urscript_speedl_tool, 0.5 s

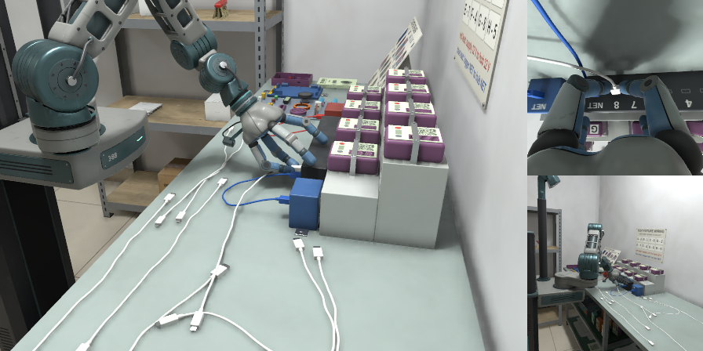R 68 423 941, 66 72 -22, 71 -50 50, 85, tips 0 -21 156, 21 0 157, 0 83 158, -87 0 158. Base. Camera 1276, 0 44 90, 100 1 0

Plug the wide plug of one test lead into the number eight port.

speedl(in_tool([-0.008, 0.009, 0.010, 0.00, 0.00, 0.00]), a=5)
rq_move(145)
set_thumb([0.000, 0.000, 0.000])
set_index([0.000, 0.000, 0.000])
set_middle([0.000, 0.000, 0.000])
set_ring([0.000, 0.000, 0.000])
set_base([0.000, 0.000, 0.000])
